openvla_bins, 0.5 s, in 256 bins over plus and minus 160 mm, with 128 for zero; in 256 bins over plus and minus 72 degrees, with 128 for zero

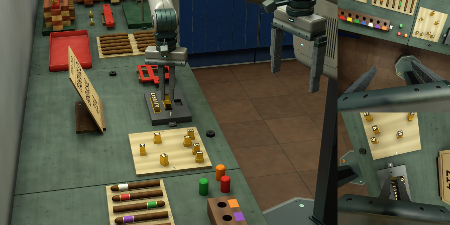R -4 -54 1845, 3 88 47, -98 -7 18, 17. L 310 -88 1392, 3 88 48, -51 -40 76, 128. Base. Camera 921, -3 -88 -48

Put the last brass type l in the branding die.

130 140 146 128 112 120 0 128 128 128 128 128 128 255 128 128 128
